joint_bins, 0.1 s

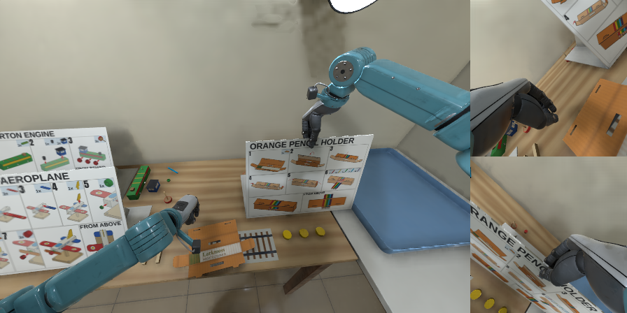R joints 102 34 -80 74 83 -91 32, 578 -216 270, -40 -5 -92, 91 11 -40, 0, tips 15 39 124, 21 51 125, 3 52 125. L joints 21 38 -45 136 -1 -85 53, 415 155 73, 17 0 -99, -98 7 -17, 2, tips 15 -38 125, 21 -56 125, 4 -56 125. Torso joints 287. Base. Head 3 41. Camera 160 4 570, 75 4 -66, 5 -100 0

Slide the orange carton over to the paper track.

127 125 128 122 127 129 125 1 128 128 128 128 128 128 128 128 128 128 128 128 128 128 128 128 7 128 128 128 128 128 128 128 128 128 128 128 128 128 128 128
